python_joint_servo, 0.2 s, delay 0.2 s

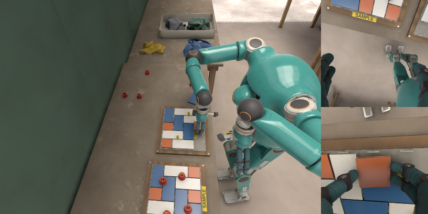R joints 93 26 -77 102 85 -93 15, 366 15 52, 0 -13 -99, 19 97 -12, 50, tips 0 -35 145, 12 32 146, -12 33 146. L joints 83 101 -43 121 -62 105 -43, 322 346 285, 0 0 -100, 0 -100 0, 126, tips 0 75 145, 12 -74 147, -12 -74 147. Torso joints 475. Base. Camera 600 755 995, -3 -69 -72, -99 9 -5
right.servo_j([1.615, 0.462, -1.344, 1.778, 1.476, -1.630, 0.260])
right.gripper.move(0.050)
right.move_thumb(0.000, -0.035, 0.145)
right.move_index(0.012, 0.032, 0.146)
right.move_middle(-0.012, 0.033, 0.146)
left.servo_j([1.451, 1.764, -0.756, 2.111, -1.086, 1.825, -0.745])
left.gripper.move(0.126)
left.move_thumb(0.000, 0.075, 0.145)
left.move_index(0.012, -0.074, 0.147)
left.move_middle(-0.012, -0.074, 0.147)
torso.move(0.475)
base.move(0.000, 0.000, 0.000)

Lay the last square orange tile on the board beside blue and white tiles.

right.servo_j([1.602, 0.467, -1.349, 1.783, 1.467, -1.620, 0.257])
right.gripper.move(0.035)
right.move_thumb(0.000, -0.026, 0.144)
right.move_index(0.012, 0.026, 0.145)
right.move_middle(-0.012, 0.026, 0.145)
